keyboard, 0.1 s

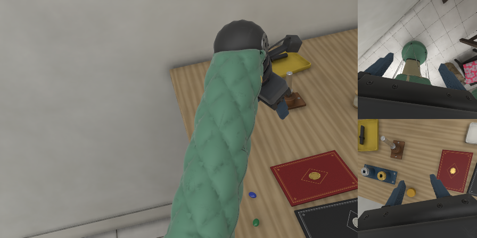R 124 496 594, 32 89 33, 57 10 -82, 60. L -588 195 592, 0 100 0, 77 0 -64, 110. Camera 1438, -9 65 76, 99 14 0

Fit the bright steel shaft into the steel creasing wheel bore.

R> d3 f8 w23 q1 l2
